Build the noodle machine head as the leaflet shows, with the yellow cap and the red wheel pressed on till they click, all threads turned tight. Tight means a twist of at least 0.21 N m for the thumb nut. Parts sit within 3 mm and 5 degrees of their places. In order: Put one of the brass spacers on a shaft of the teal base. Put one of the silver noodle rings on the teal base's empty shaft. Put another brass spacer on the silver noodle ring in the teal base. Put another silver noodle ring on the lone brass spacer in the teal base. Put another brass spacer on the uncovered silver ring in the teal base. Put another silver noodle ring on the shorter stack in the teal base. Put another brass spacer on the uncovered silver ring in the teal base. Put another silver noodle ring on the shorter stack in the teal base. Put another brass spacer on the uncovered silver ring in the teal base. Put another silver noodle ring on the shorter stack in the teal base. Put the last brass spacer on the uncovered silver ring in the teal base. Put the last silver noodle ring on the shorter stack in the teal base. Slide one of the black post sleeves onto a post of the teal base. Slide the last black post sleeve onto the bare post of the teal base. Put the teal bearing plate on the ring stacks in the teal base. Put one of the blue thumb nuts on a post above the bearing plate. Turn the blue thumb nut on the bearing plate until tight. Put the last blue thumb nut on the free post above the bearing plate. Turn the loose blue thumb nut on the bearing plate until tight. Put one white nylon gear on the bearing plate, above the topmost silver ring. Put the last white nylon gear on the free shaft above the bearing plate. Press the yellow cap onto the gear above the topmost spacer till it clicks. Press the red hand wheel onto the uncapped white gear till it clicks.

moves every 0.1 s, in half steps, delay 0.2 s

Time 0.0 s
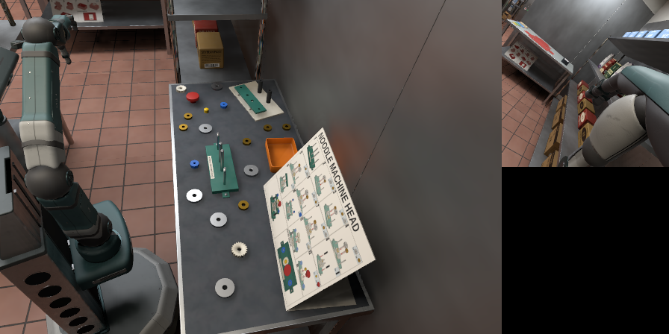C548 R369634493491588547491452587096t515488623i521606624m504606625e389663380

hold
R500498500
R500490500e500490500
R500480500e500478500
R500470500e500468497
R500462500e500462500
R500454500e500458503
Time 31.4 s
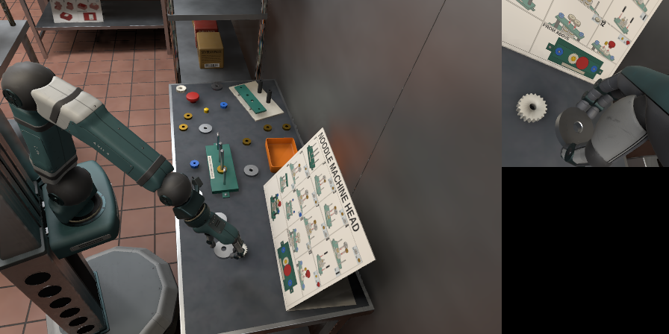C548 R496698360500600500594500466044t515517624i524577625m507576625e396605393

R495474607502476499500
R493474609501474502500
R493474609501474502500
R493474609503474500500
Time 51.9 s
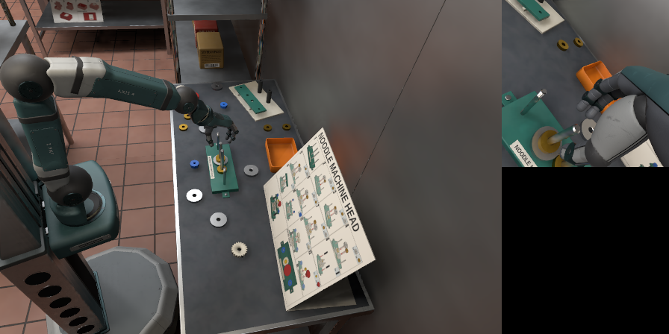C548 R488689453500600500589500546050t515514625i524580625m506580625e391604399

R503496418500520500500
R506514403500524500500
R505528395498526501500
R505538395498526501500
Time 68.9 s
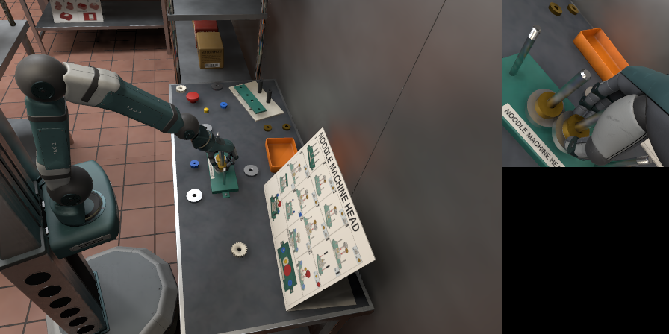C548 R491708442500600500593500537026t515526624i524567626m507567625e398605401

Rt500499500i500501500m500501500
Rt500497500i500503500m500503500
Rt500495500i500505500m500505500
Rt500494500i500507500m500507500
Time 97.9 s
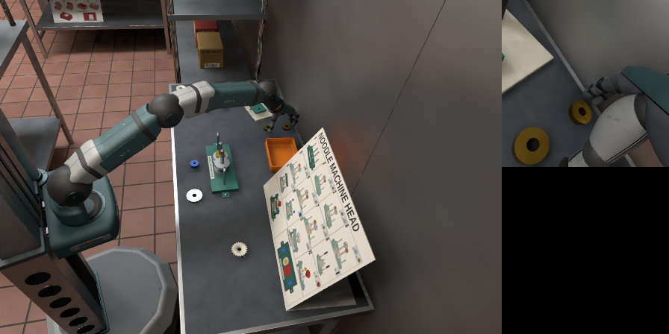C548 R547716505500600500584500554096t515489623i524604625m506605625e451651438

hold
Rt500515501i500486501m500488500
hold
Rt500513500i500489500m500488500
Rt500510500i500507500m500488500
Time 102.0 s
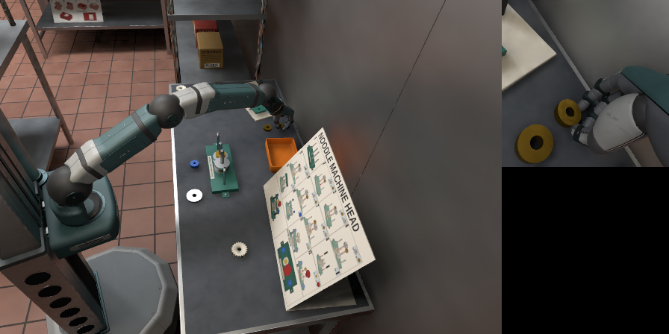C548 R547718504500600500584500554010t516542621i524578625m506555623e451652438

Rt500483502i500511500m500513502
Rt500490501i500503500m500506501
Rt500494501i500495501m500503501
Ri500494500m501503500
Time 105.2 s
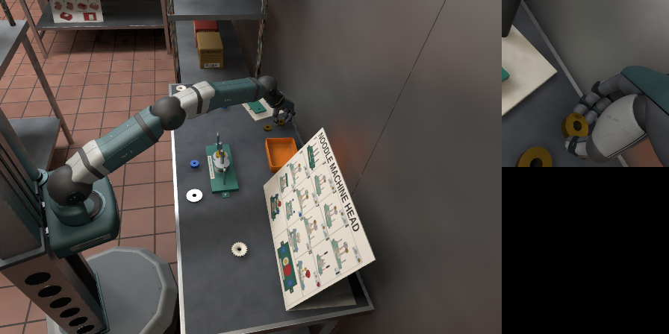C548 R547711509500600500583500556027t515526624i524568626m507567625e451655440

R440456428500504500500t502515496i498491497m500495498
R434464420500504500500i498490497m500494498
R434466420498506501500
R432466418498506501500
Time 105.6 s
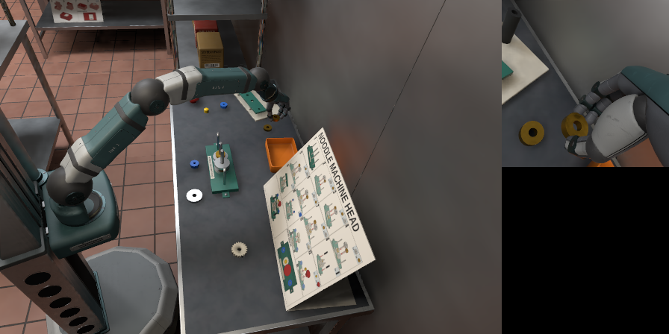C548 R537699498500600500584499554026t515527624i524568626m506567625e441634432

R432466418498506501500
R432466418498506501500
R434466420498508501500
R435466419498508504500
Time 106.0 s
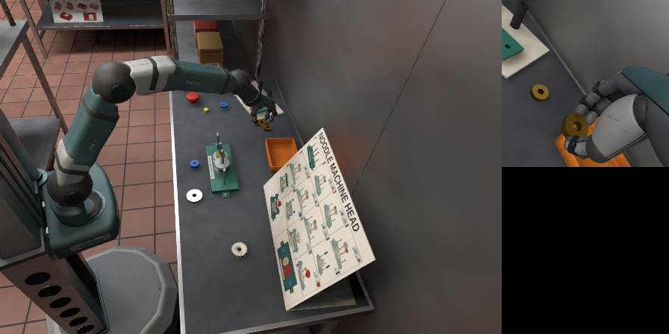C548 R522692480501600501586499550026t515527624i524568625m506567625e425616419

R435466419498508504500
R435466419498508501500
R435466419498508501500
R438468422498510501500
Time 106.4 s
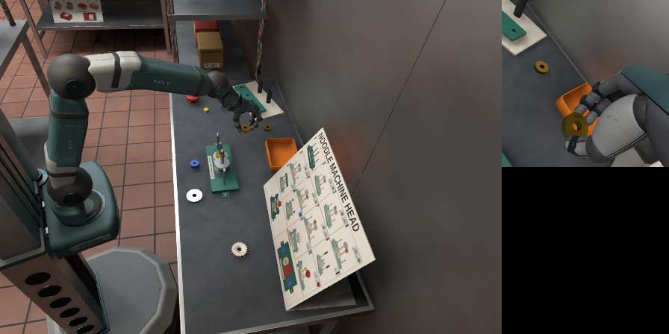C548 R508684463500600501589499545026t515527624i524568625m506567625e408607407

R446474431498510501500
R461494449498508501500
R478516469
R495538485
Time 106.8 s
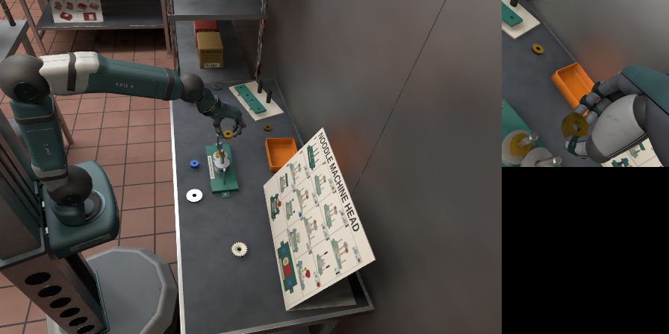C548 R494678446501600501592499539026t515527624i524568625m506567625e389604398

R500548494
R502534499
hold
hold
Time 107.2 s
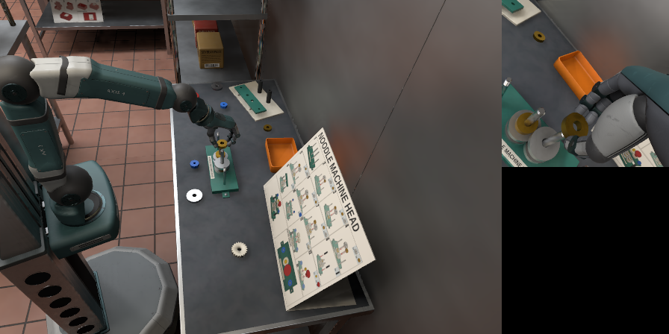C548 R491685442500600500593500537026t515527624i524568625m506567625e387604397

hold
R500506497
R499514496500502500500
R500518497t501515496i499491498
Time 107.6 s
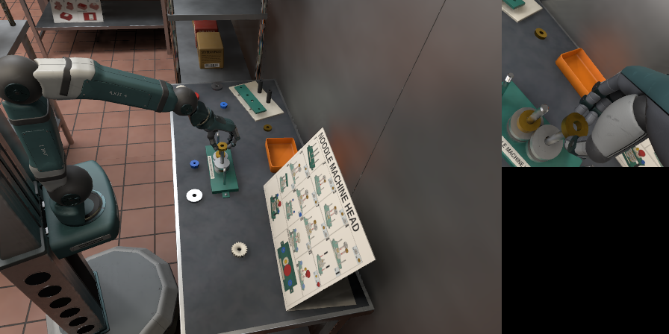C548 R491686442500600500593500537026t515527624i524568625m506567625e388604397

R500522500
R500540500
R500556500
R500558500
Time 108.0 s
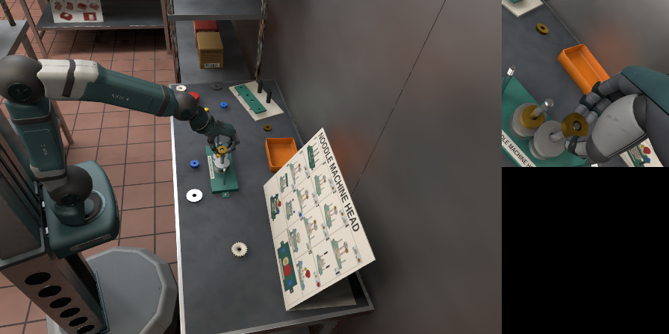C548 R491691442500600500593500537026t515527624i524568625m506567625e389604398

R500550500500500500500
R500528500
R500508500
hold
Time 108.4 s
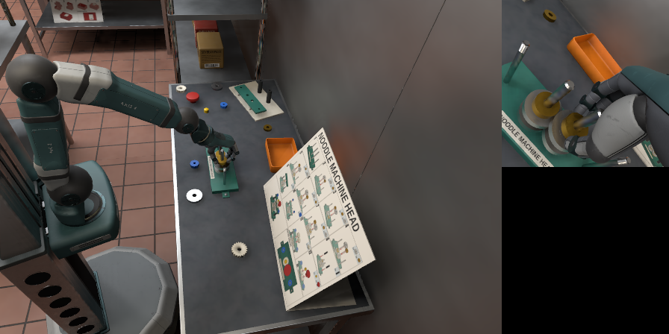C548 R491703442500600500593500537026t515527624i524568625m506567625e395604400

hold
R500500500t501511497i499493498m500496498
Rt500504499i500498499m500499499
Rt500499500i500501500m500501500
Rt500497500i500503500m500503500
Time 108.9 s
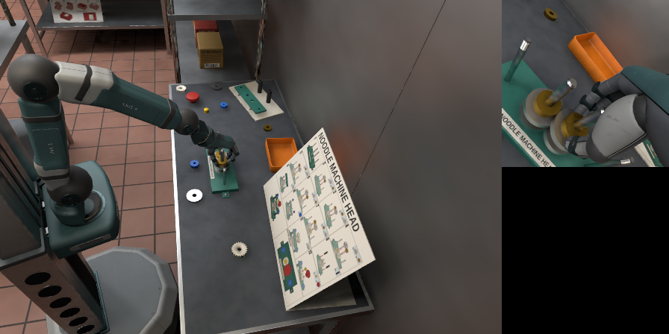C548 R491703442500600500593500537026t515527624i524568625m506567625e395605400

Rt500495500i500505500m500505500
Rt500492500i500507500m500507501
Rt501495500i500504500
hold
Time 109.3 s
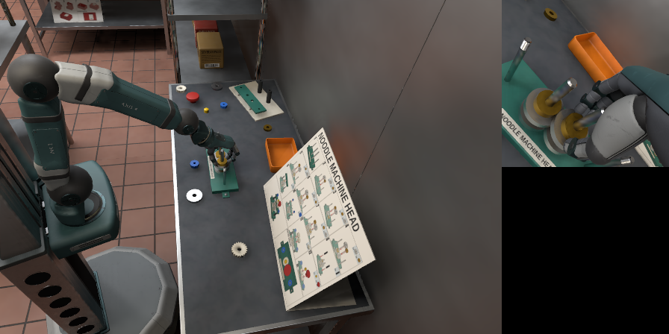C548 R491703442500600500593500537033t514523624i524572625m506570624e395604400

R500496500
R500474500
R500448500
R499424498
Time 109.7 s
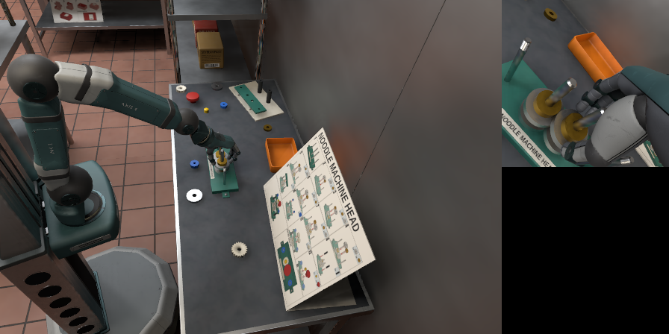C548 R491703442500600500593500537042t515518624i524576625m506575625e395604400

R500414497
R500426484500504500500
R500448466500508500500
R499470438500516500500
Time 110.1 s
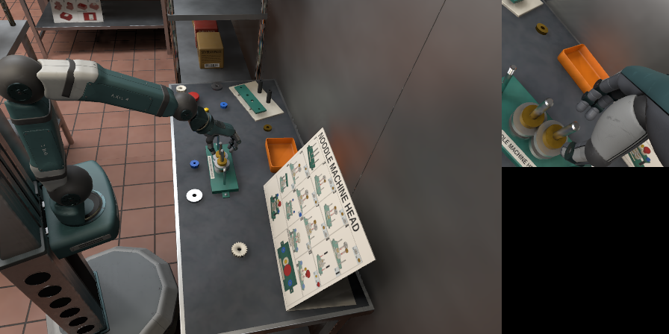C548 R491688442500600500593500537042t515518624i524576625m506575625e388604397

R499488413498522501500
R499494401498524501500
R499496395498526501500
R498496391500528500500
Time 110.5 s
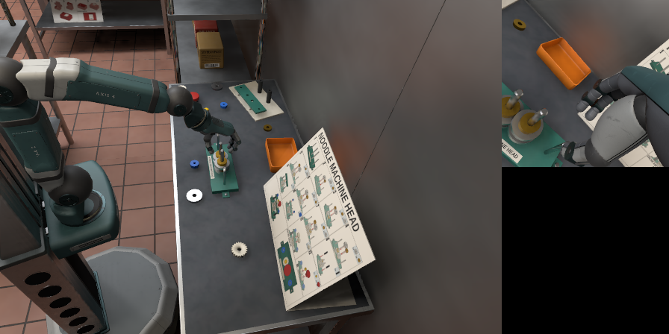C548 R490680429500600500597500526042t515518624i524576625m506575625e381604395

R500496389500528500500
R500496387497528500500
R499498385498528501500
R498496388498530501500
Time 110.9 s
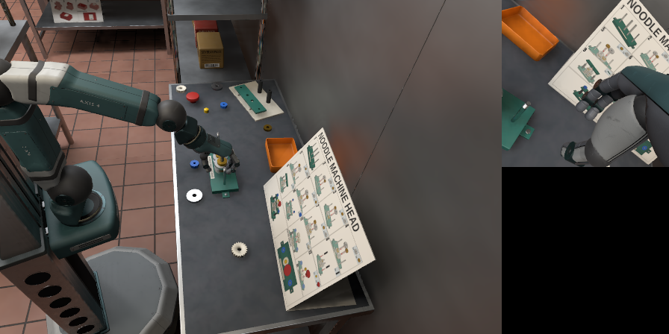C548 R490679408500600501600500506042t515518624i524576625m506575625e376605396

R498496391499528498500
R497498408497522500500
R497498429498516501500
R499500456498510501500
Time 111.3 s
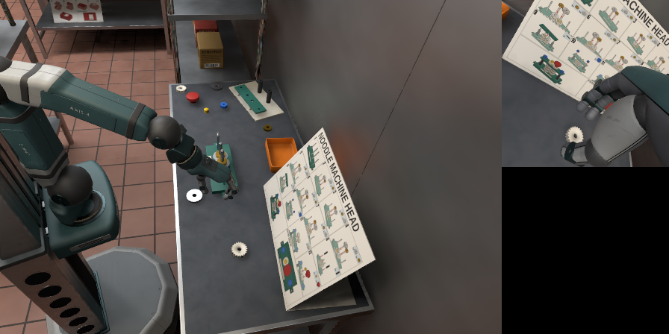C548 R490678385500600501599500484042t515518624i524576625m506575625e376605398

hold
R499500493499500498500
R499500496
hold
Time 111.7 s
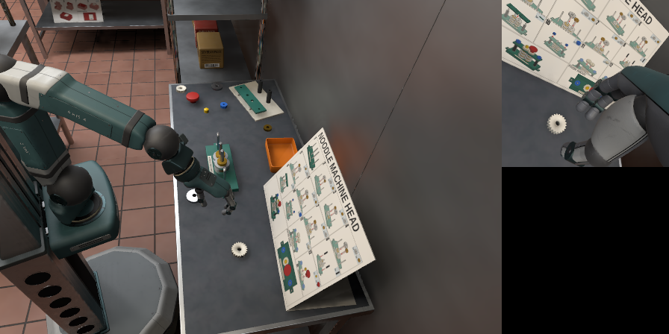C548 R490678376499600500597501477042t515518624i524576625m506575625e377605399

hold
hold
B500500502
B500500507
B500500515
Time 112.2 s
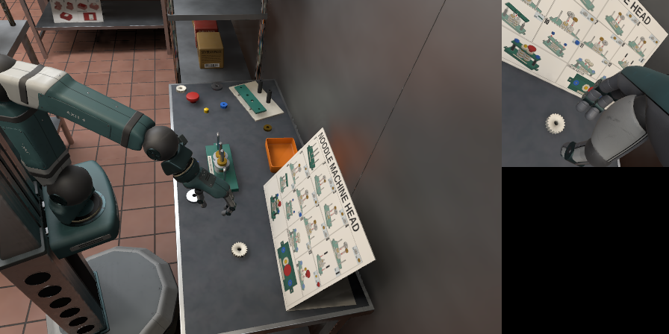C548 R490678376500600500597500477042t515518624i524576625m506575625e377605399

B500500524
B500500532
R498500501 B500500538
B500500545
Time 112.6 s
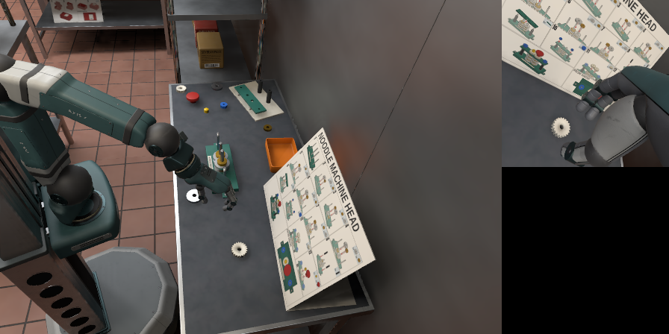C548 R490678381500600500598500481042t515518624i524576625m506575625e377605399

B500500552
R501500502 B500500558
B500500563
B500500568
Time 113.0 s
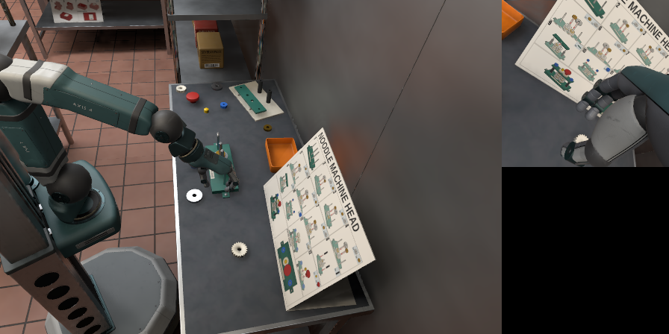C548 R490678397500600500600500494042t515518624i524576625m506575625e375605400

B500500572
B500500576
B500500579
B500500580
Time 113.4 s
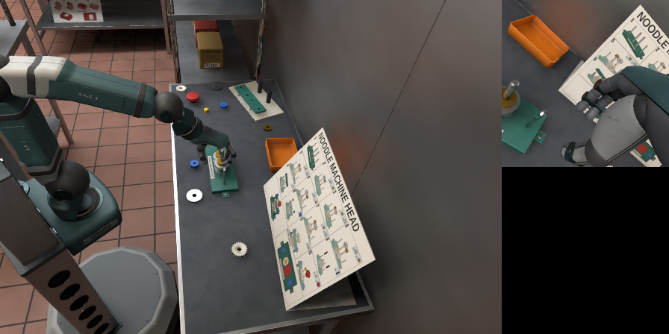C548 R486678421500600500599500515042t515518624i524576625m506575625e373605400

B500500581
B500500582
B500500582
B500500581
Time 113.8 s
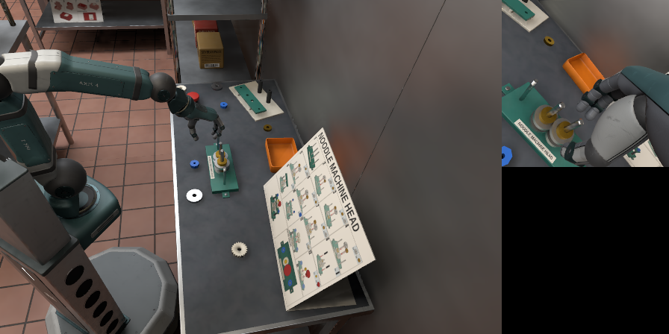C548 R476678447500600500592500538042t515518624i524576625m506575625e371605399

B500500579
B500500576
B500500573
B500500569
